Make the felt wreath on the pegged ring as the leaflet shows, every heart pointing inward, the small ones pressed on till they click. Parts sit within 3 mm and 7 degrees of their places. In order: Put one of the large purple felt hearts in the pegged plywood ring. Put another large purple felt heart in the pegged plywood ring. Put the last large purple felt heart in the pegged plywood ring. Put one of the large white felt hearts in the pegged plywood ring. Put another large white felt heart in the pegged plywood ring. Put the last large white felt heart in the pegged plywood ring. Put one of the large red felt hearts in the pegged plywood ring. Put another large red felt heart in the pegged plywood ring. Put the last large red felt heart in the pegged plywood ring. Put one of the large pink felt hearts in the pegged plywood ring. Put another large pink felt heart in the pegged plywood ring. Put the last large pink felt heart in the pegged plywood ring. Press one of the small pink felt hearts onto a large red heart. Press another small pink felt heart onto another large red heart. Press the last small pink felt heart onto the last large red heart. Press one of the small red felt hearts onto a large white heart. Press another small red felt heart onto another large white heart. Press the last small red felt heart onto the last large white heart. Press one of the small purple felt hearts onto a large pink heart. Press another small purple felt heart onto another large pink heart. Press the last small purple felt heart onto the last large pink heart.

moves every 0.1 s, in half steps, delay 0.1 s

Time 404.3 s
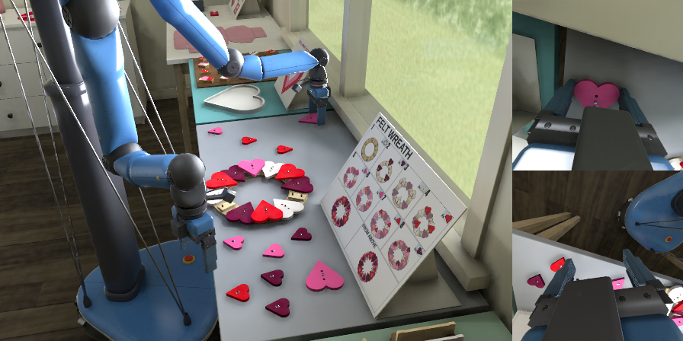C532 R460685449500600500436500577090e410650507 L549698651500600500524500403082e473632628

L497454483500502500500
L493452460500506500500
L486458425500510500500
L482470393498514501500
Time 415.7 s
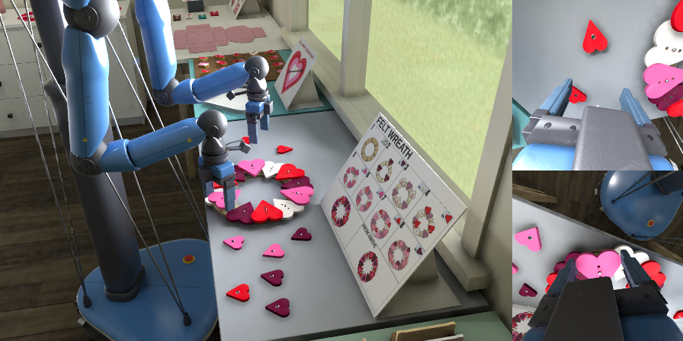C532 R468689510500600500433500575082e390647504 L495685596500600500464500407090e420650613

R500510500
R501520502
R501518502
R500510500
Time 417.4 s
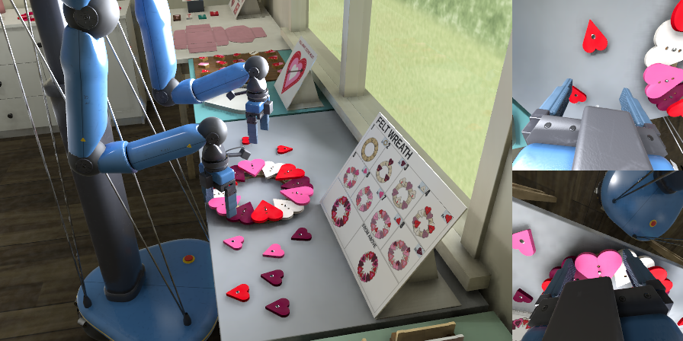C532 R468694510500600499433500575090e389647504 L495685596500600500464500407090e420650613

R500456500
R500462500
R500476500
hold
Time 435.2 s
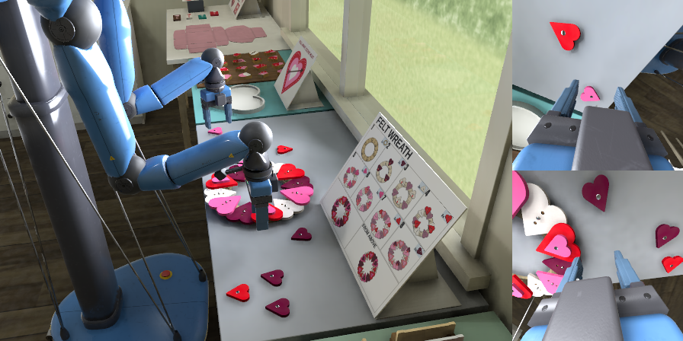C532 R495685480500600501517501401060e419649484 L459685622500600500410500456068e390649587

R492500458 L482520541503530501500
R496500481 L492516518504514502500
R500500496 L499510505
L500504500500500500500
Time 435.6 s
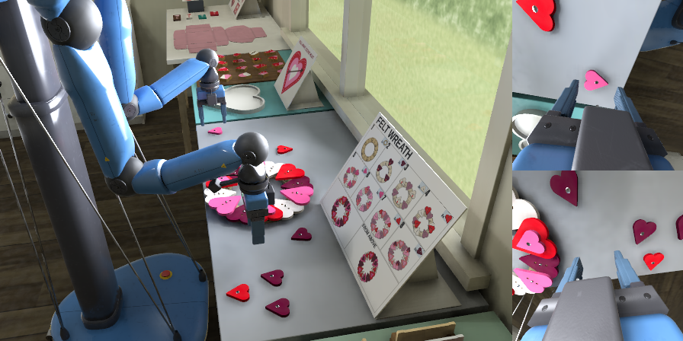C532 R493685469500600500517500401060e418649483 L454690632500600500402500482068e391649586

hold
hold
L501520502
L503540501
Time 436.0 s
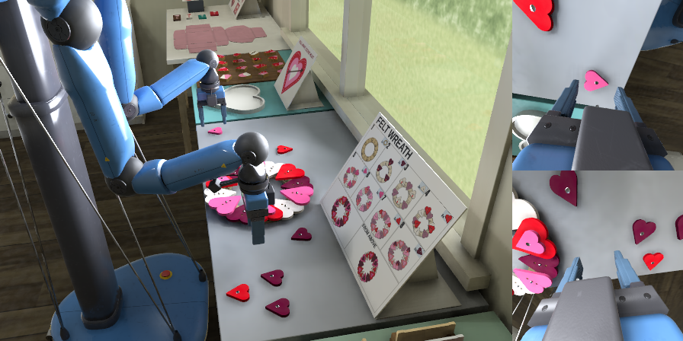C532 R493685470500600500517500401060e418649483 L454691632500600500402500481068e391649586

L503536501
L501522502500500500475
L500510500
L500504500
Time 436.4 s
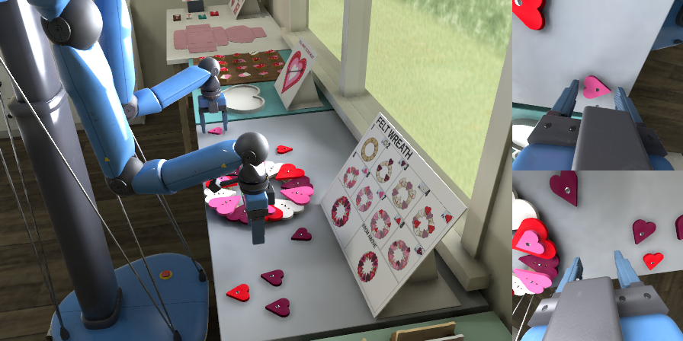C532 R493685470500600500517500401060e418649483 L454697632500600500402500481068e390649585

hold
hold
hold
hold
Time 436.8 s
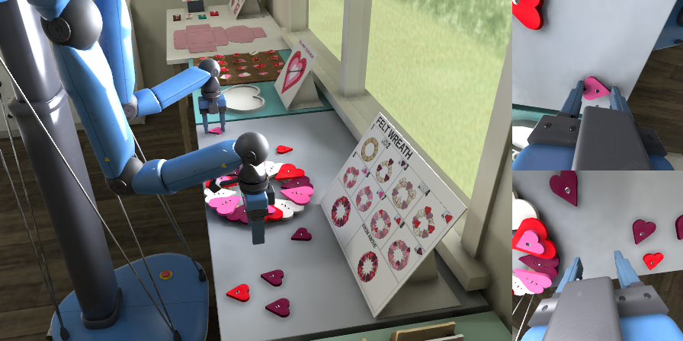C532 R493685469500600500517500401060e418649483 L454698632500600500402500481047e390649585

hold
hold
L500482500
L502464496
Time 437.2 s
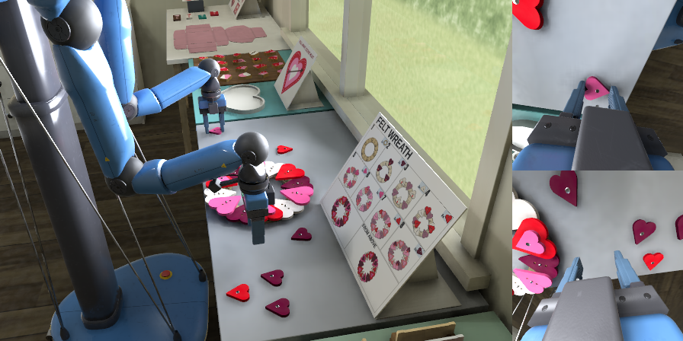C532 R493685470500600500517500401060e418649483 L454698632500600500402500481044e390649585

L511454487500498500500
L522452471500494500500
L545460442500490500500
L564472414500486500500
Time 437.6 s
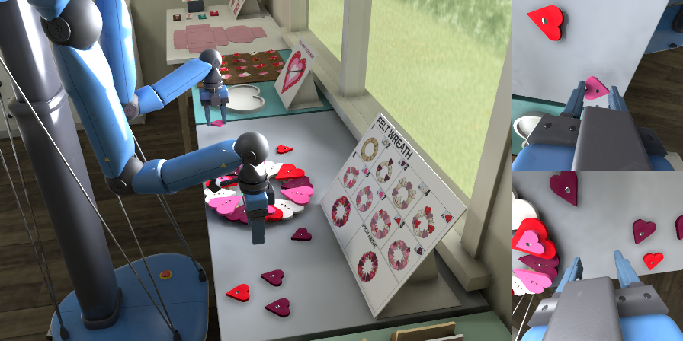C532 R493685470500600500517500401060e418649483 L458688627500600500402500478044e391649587

L572486405500482500500
L572496405498482501500
L572500405497482499500
L574500404499482498500
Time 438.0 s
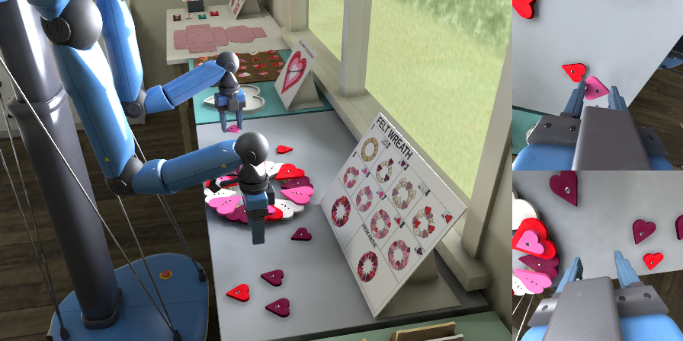C532 R493685470500600500517500401060e418649483 L476685604500600501407500464044e401650592

L574500404499484498500
L573500402497484499500
L573500402497482499500
L574500404499482498500
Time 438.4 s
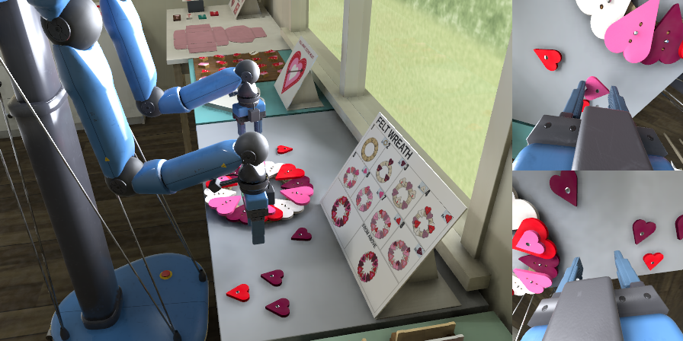C532 R493685470500600500517500401060e418649483 L492685582500600501412500452044e416648590

L574500404499484498500
L574500404497484499500
L572500405497482499500
L570500409499482498500
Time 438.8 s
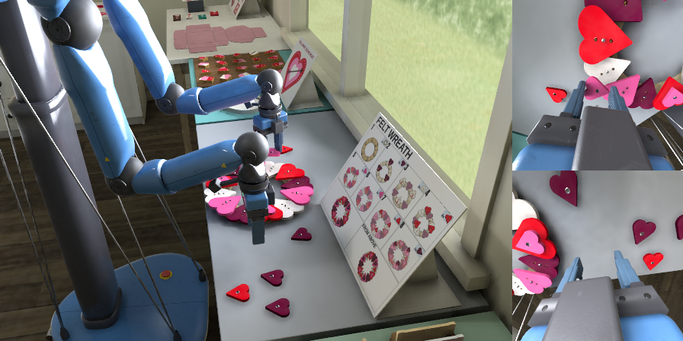C532 R493685470500600500517500401060e418649483 L508685561500600500419500441044e433642582

L553502432500488500500
L531502459500494500500
L515504482499496498500
L505506497
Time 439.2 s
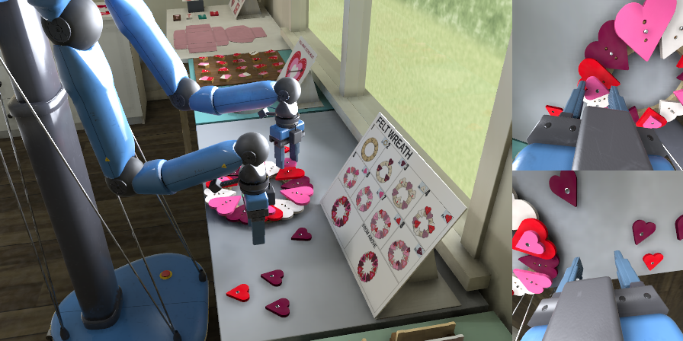C532 R493685469500600500517500401060e418649483 L516686550500600501423500436044e442638577

hold
hold
L500500500
hold
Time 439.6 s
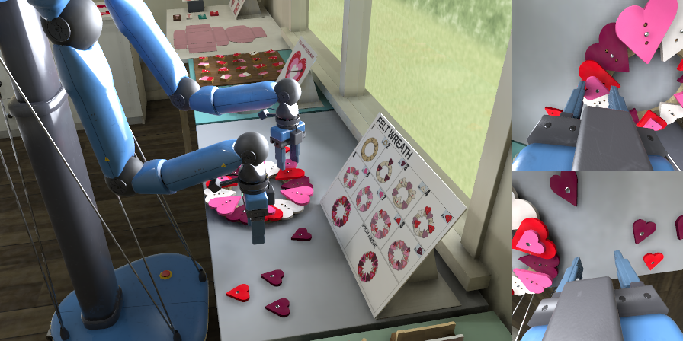C532 R493685470500600500517500401060e418649483 L517686551500600501423500436044e442638577

hold
L498510501
L498522501498502501500
L498524501
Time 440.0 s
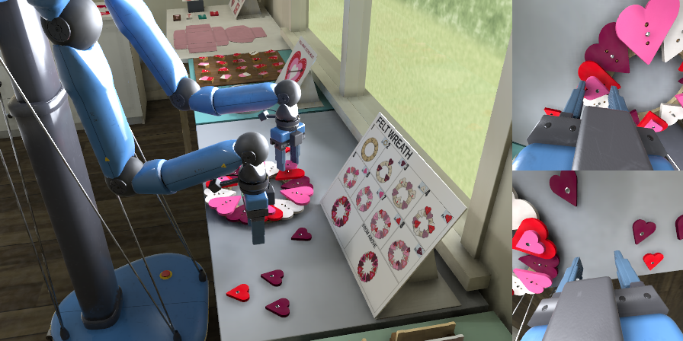C532 R493685470500600500517500401060e418649483 L516689551500600500423500436045e442638577

L500520500499500498497
L500522500
L500524500
L498524501
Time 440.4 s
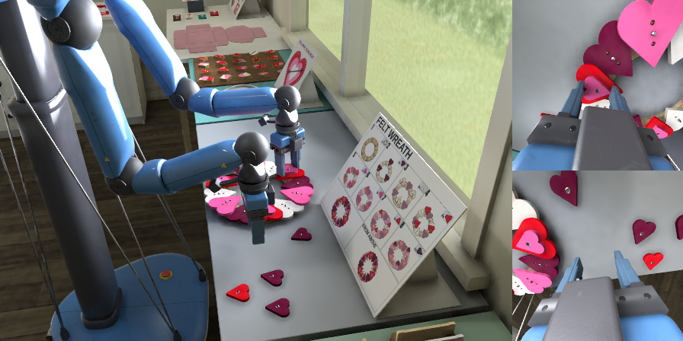C532 R493684470500600500517500401060e418649483 L517692551501600500423501436049e441638577

hold
L500508500501500502490
L498496501
L500492500
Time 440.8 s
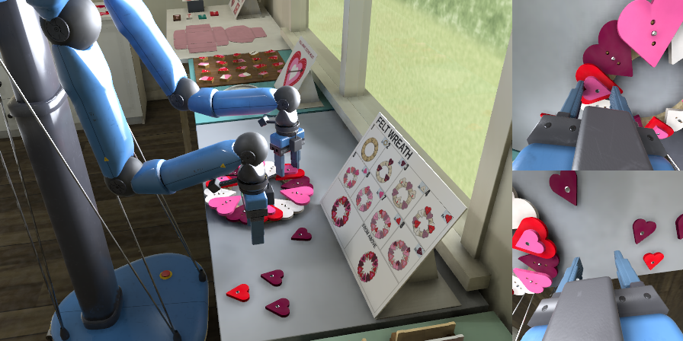C532 R493685469500600500517500401060e418649483 L516692551500600500423500436050e441638577

hold
hold
hold
hold
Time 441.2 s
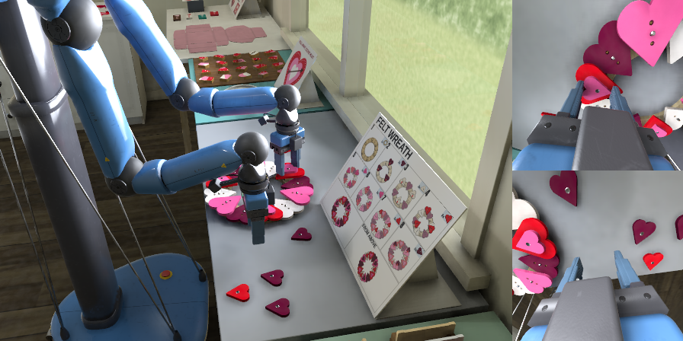C532 R493685469500600500517500401060e418649483 L516691551501600500423500436050e441638577

L500500500
hold
L498502501
L500506500500500500510
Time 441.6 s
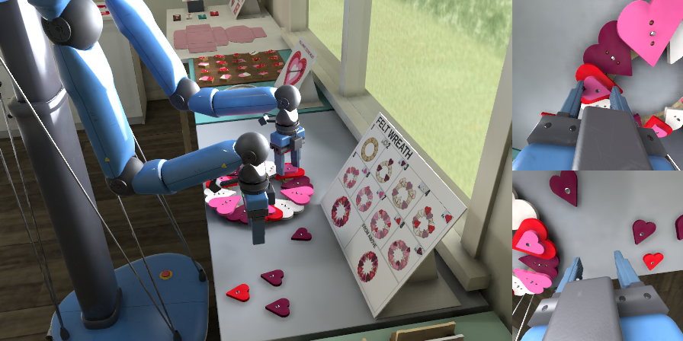C532 R493685469500600500517500401060e418649483 L516691551500600500423500436050e441638577

hold
hold
hold
hold
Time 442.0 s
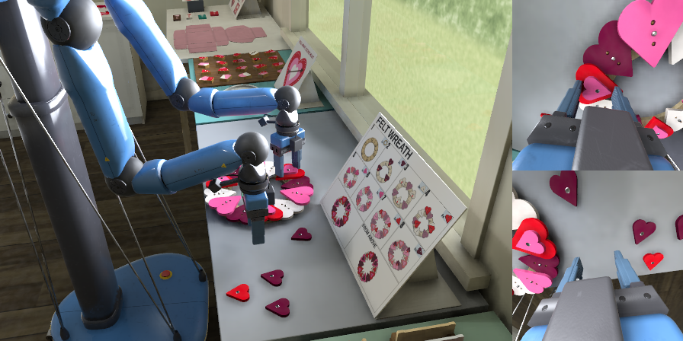C532 R493685470500600500517500401060e418649483 L517692551500600500423500436060e441638577

hold
L498496501
L498482501
L498468501500498500500
L494468510500488500500
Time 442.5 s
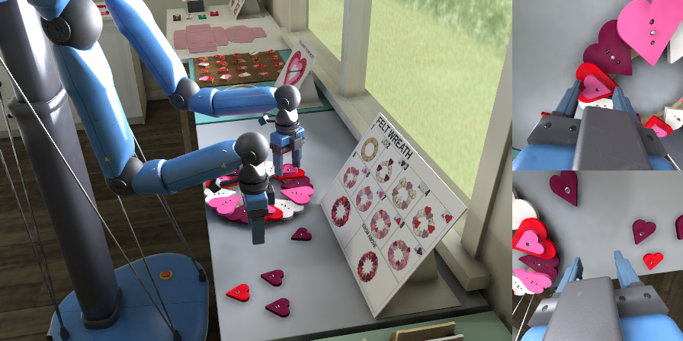C532 R493685470500600500517500401060e418649483 L516689551501600500423500436060e441638577

L487476526500470500507
L475488552500440500500
L464496574500416500500
L459500584498406501500
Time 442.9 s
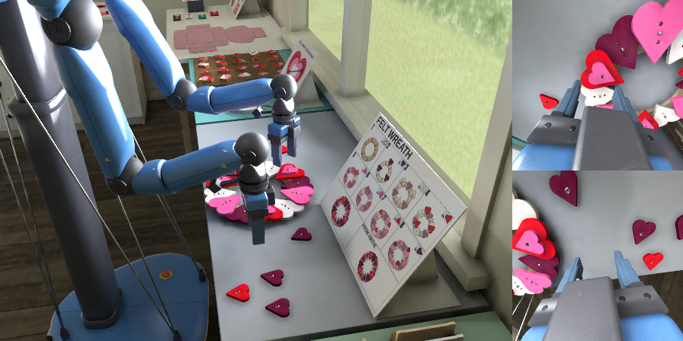C532 R493685469500600500517500401060e418649483 L513685557501600500442500419066e438640580

L459500584499404503500
L459502581501404502500
L459502581501404502500
L458500582500404500500
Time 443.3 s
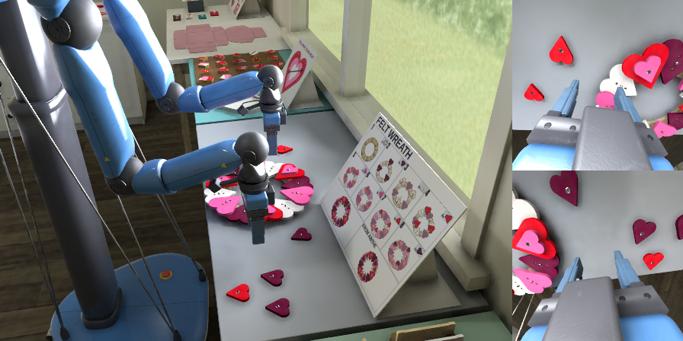C532 R493685470500600500517500401060e418649483 L503685578500600500521500402067e425646589

L458500582500404500500
L459500584501404502500
L460500583501404502500
L459508581503404501500
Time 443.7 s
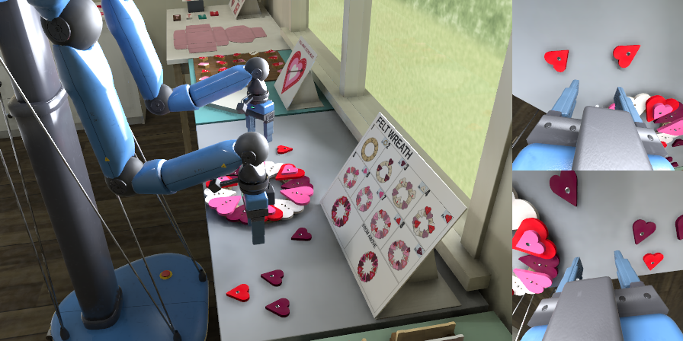C532 R493685470500600500517500401060e418649483 L495685594500600499576499436067e418648593

L462516578503410501500
L471520558500432500500
L483522535500458500500
L491518517501482502500
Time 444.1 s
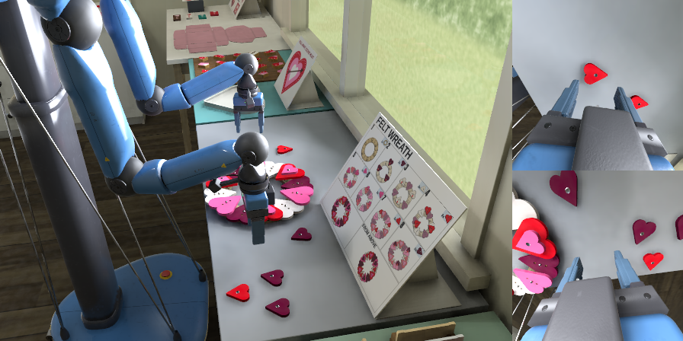C532 R493685470500600500517500401060e418649483 L486688611500600499600500499067e410649595

L498510504
L502502499502500499500
hold
L499500498
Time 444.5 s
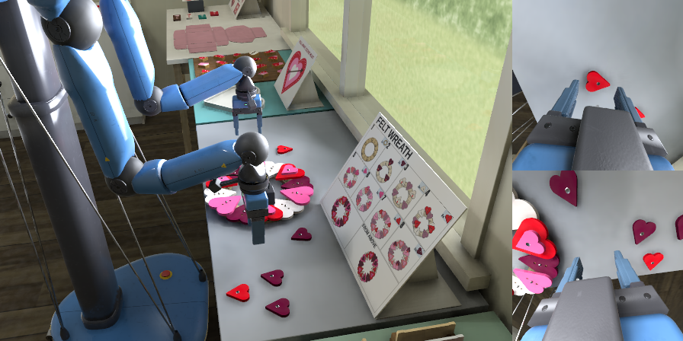C532 R493685469500600500517500401060e418649483 L486690613500600500600500504067e410649595

hold
hold
hold
L501518502
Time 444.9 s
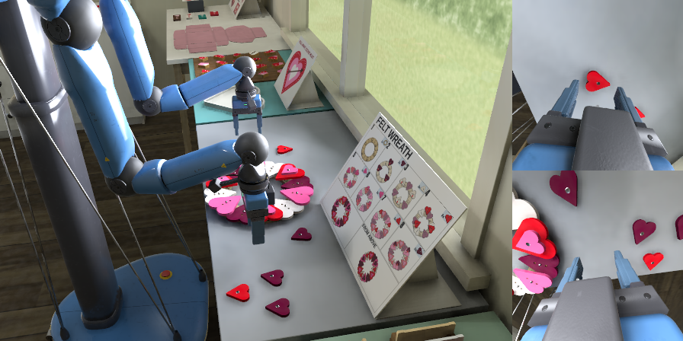C532 R493685470500600500517500401060e418649483 L486691612500600500600500504067e409649594

L503538501
L502534499
L500520500500500500476
L498510501
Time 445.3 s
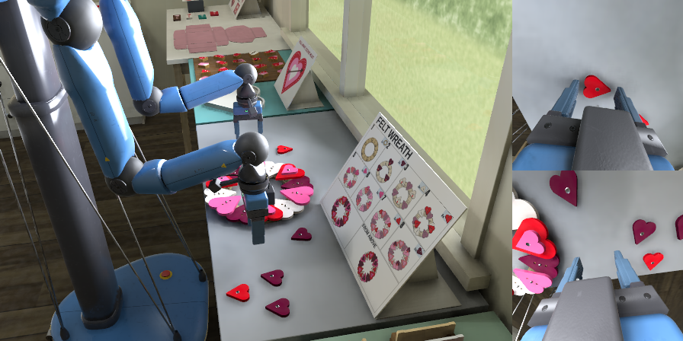C532 R493685470500600500517500401060e418649483 L486697612500600500600500504067e409649594

L500504500
L500502500
L500500500
hold
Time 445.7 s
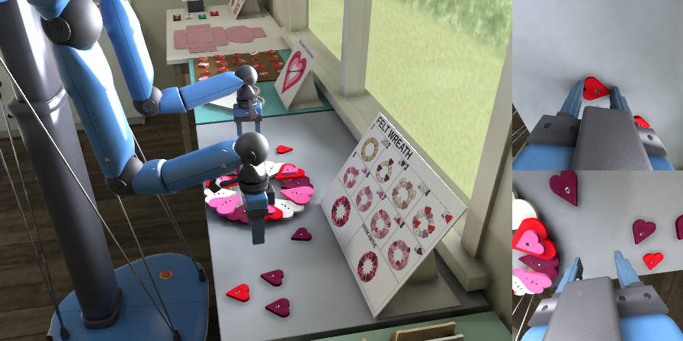C532 R493685469500600500517500401060e418649483 L486698613500600500600500504047e409649594

hold
hold
hold
L500482500
L501464497500502500500
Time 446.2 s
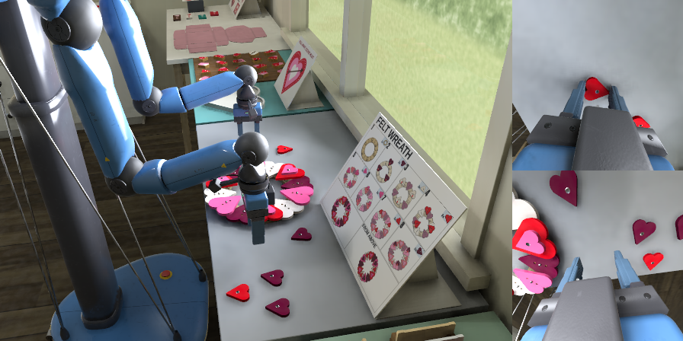C532 R493685470500600500517500401060e418649483 L486697612500600500600500504045e409649594

L505454488500512500500
L510452473500528500500
L518460448500556500500
L526472425498578501500
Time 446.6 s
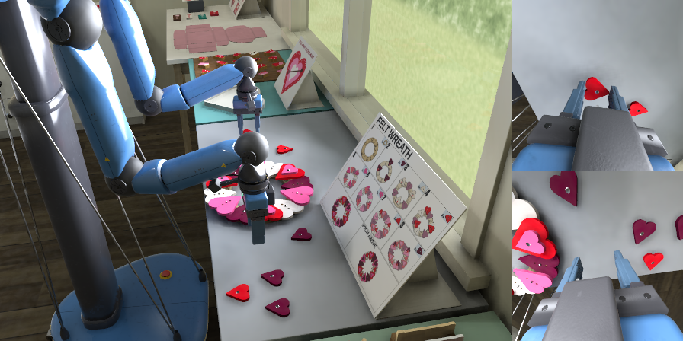C532 R493685470500600500517500401060e418649483 L487689610500600500600500493045e411649594

L528486417498588501500
L528496417500590500500
L528500417500588500500
L530500416498588501500
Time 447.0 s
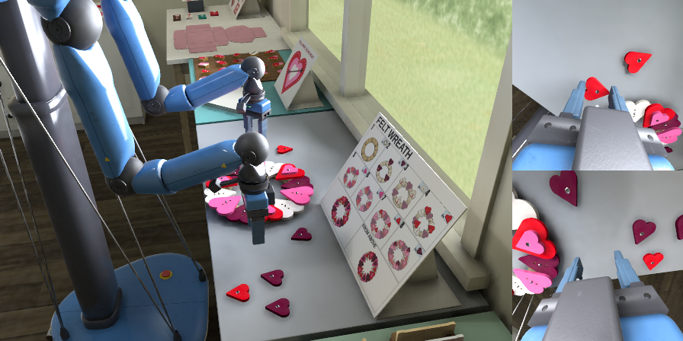C532 R493685469500600500517500401060e418649483 L494685590500600501569500428045e418648591

L530500416498588501500
L528498417499588498500
L528498417499590498500
L527500419498584501500
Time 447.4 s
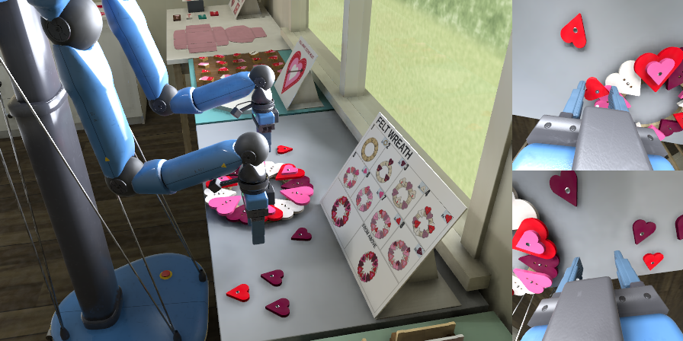C532 R493685470500600500517500401060e418649483 L500685571500600501507501400045e426645586

L519508441498562501500
L512516465499538498500
L505516485499518498500
L500510496
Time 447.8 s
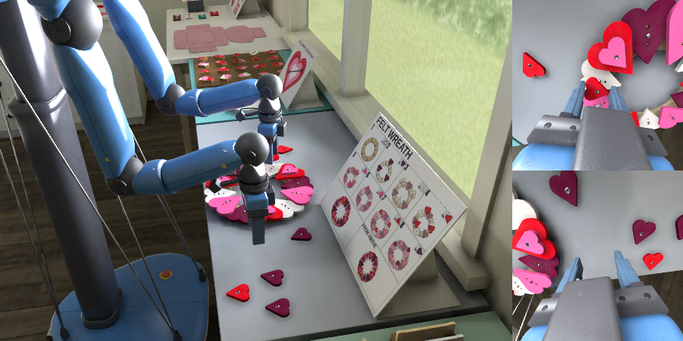C532 R493685469500600500517500401060e418649483 L505687559500600500466500406045e430644583

hold
hold
hold
L501512502500498500500
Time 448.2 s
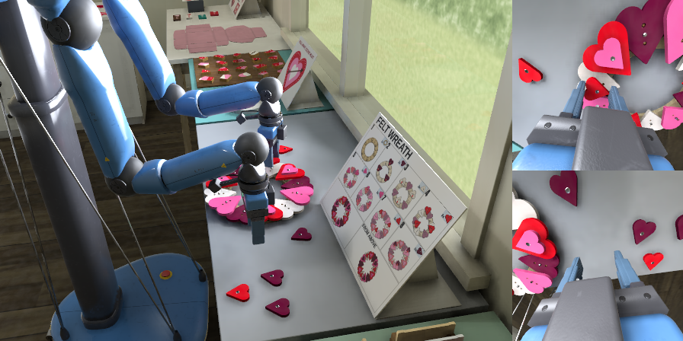C532 R493685470500600500517500401060e418649483 L504688559500600500465500406045e429644583

L499522503500496500500
L498522501
L500520500500500500497
L500522500
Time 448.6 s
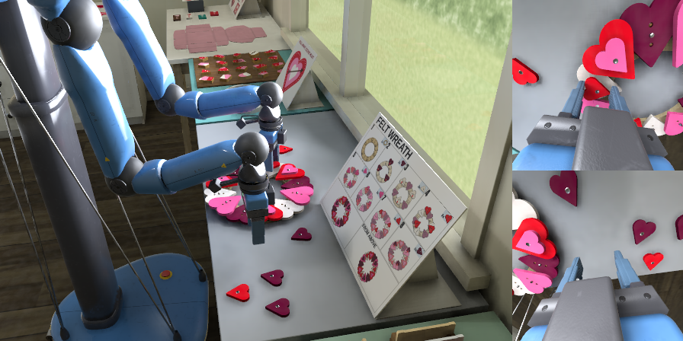C532 R493685470500600500517500401060e418649483 L505693559500600500467500406048e429644583

L500526500
L498524501
L498522501
L498510501498500501490
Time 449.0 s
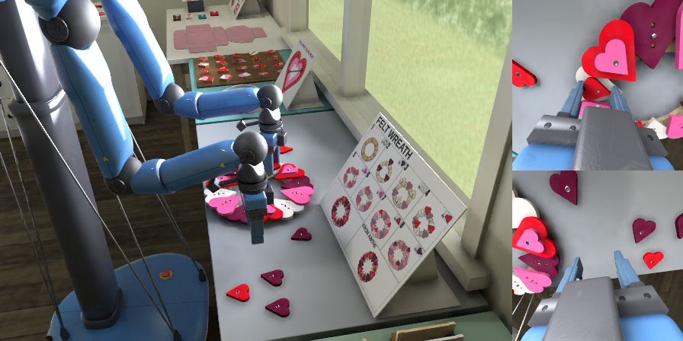C532 R493685469500600500517500401060e418649483 L505694559501600500467500406050e429644583

L498496501
L498494501
L497494499
L497494499
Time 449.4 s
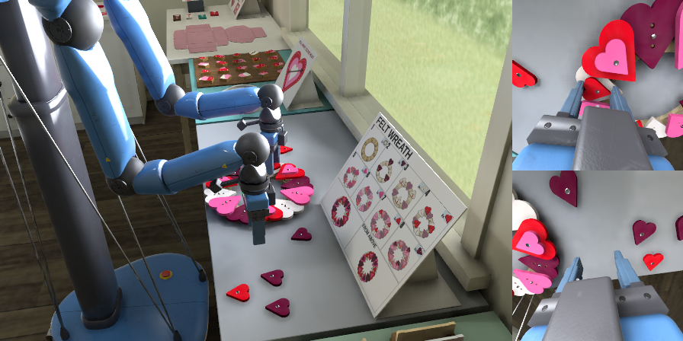C532 R493685470500600500517500401060e418649483 L505693559500600499467499406050e429644583

hold
hold
hold
hold
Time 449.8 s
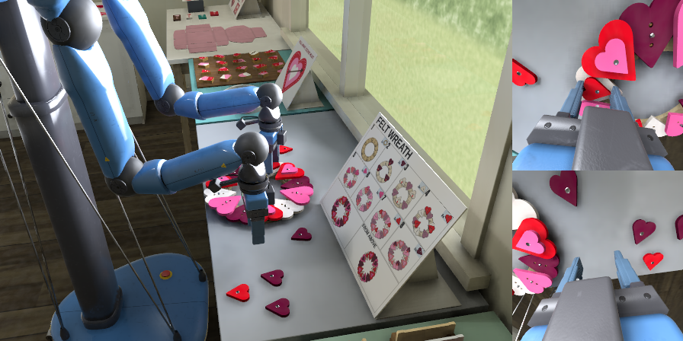C532 R493685469500600500517500401060e418649483 L504693559500600499467500406050e428644583

hold
L500502500
L500506500500500500510
L500506500
L500502500
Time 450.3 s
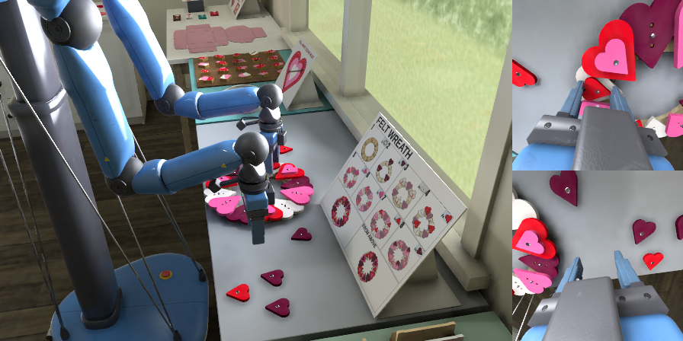C532 R493685469500600500517500401060e418649483 L504694559500600499467500406050e429644583

hold
hold
hold
L500496500
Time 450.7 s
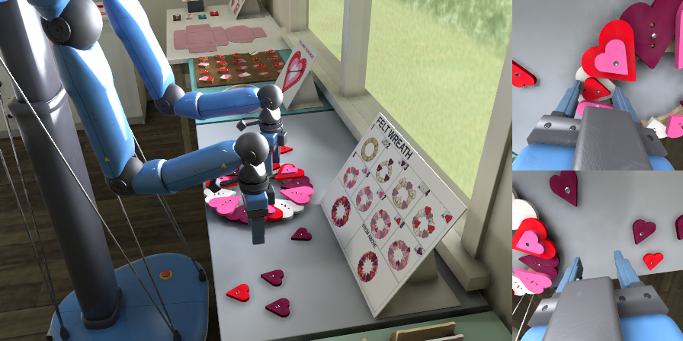C532 R493685470500600500517500401060e418649483 L505694559500600499467500406060e429644583

L500482500
L501466502500502500500
L504460511500512500500
L509464527501526502507
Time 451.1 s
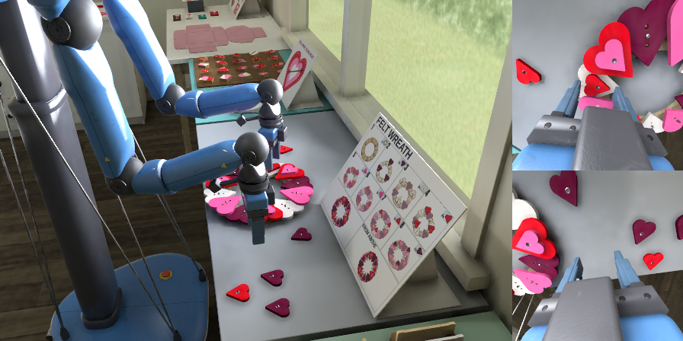C532 R493685469500600500517500401060e418649483 L505689560500600499465500406060e429644583

L518478554500552500500
L526494577500576500500
L530500587500584500500
L530500587502586499500
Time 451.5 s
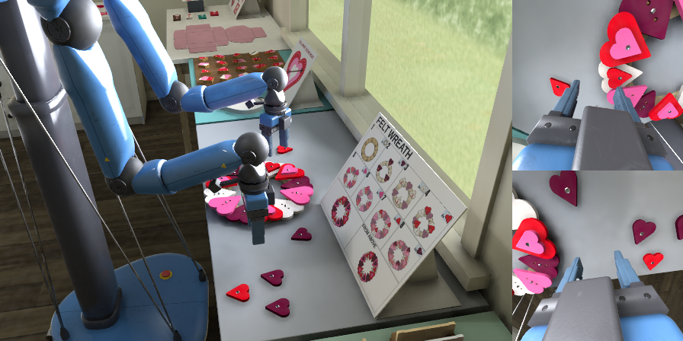C532 R493685470500600500517500401060e418649483 L510685575500600499422499438067e433643587

L530508587502586499500
L527514582500582500500
L522518561500562500500
L512522537502538499500
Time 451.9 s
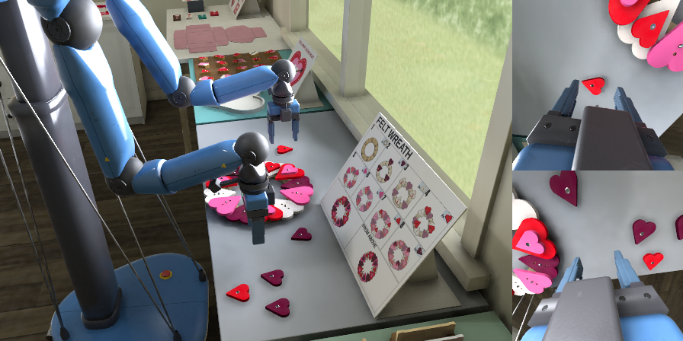C532 R493685470500600500517500401060e418649483 L516688593499600499400499491067e437641592

L506518518501518497500
L502510503
L499502498502500499500
hold
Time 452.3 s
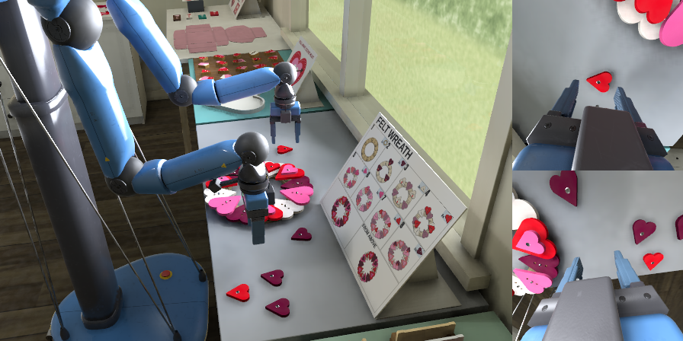C532 R493685469500600500517500401060e418649483 L517690595500600500400500499067e437641593

L500500500
hold
L500502500
L498520497
L496536493
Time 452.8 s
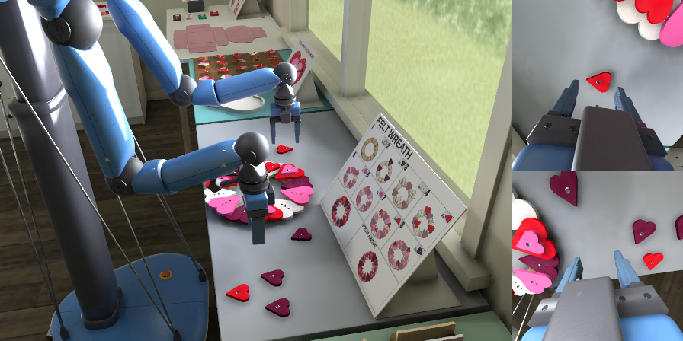C532 R493685470500600500517500401060e418649483 L517691595500600500400500499067e437641593

L496534493
L498522497500500500475
L500510500
hold
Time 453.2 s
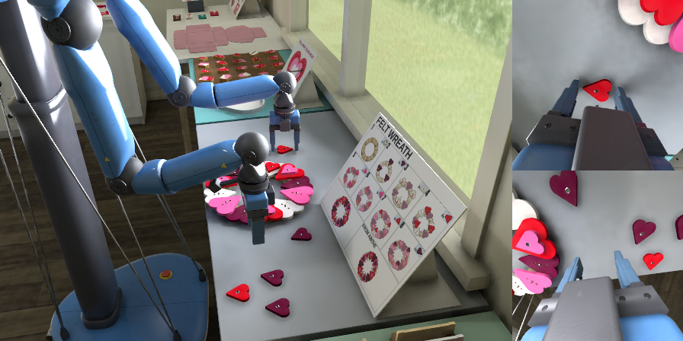C532 R493685470500600500517500401060e418649483 L516698594500600500400500499067e436642593

L500500500
hold
hold
hold
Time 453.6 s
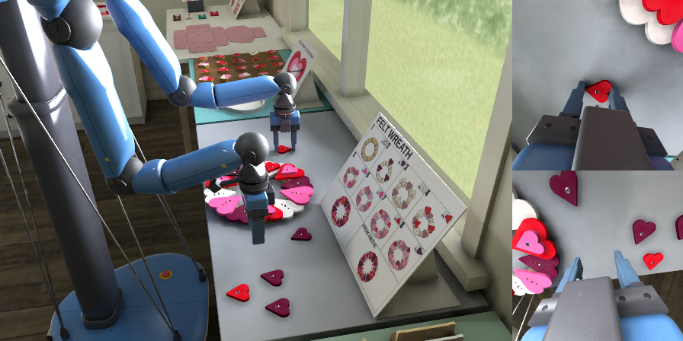C532 R493685470500600500517500401060e418649483 L516698594500600500400500499044e436642593

hold
L500484500
L499464498
L489454485
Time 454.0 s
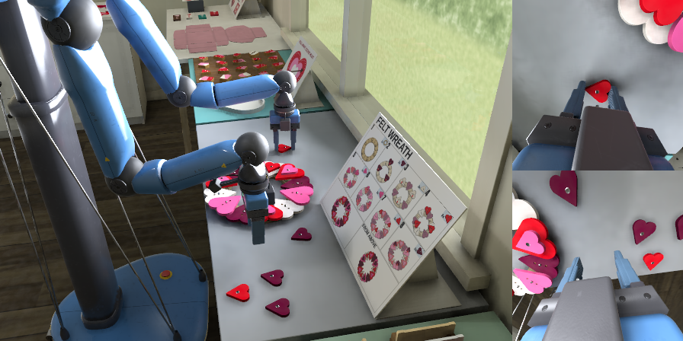C532 R493685470500600500517500401060e418649483 L516694594500600500400500499044e436642593

L473452465500498500500
L450460434500496500500
L430472407500494500500
L419486397500492500500
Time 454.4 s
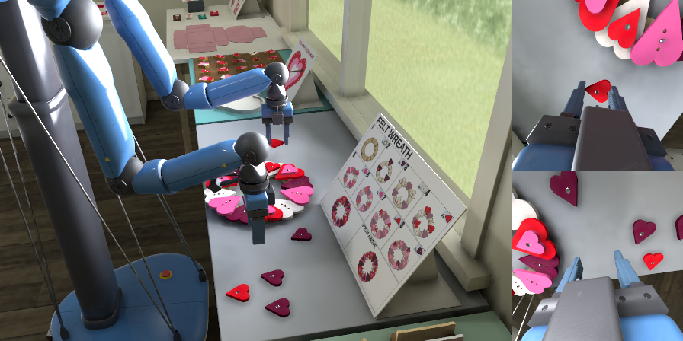C532 R493685470500600500517500401060e418649483 L506685580501600500400501496044e428645589

L418496395498492501500
L418500395499494503500
L418502395499494503500
L420502394498492501500
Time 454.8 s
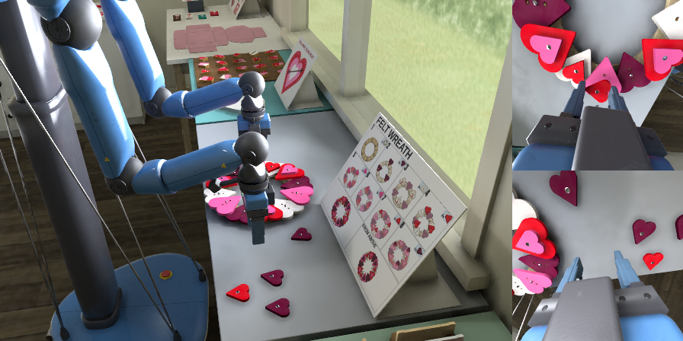C532 R493685469500600500517500401060e418649483 L490685559500600501400500492044e419647586

L420500394498492501500
L417500393498492501500
L422502397498494501500
L441510423498496501500
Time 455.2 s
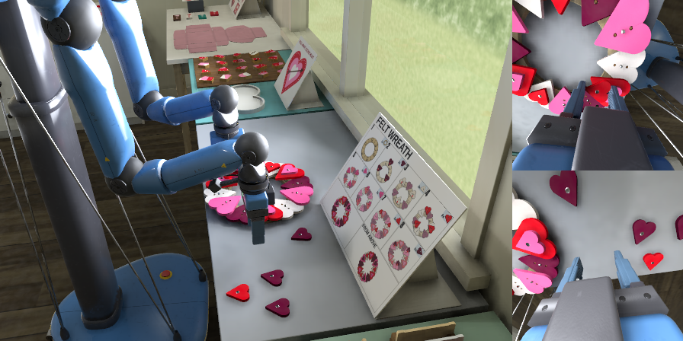C532 R493685469500600500517500401060e418649483 L470685533501600500401501485044e411648582

L464518454498496501500
L483516480
L494510494
hold
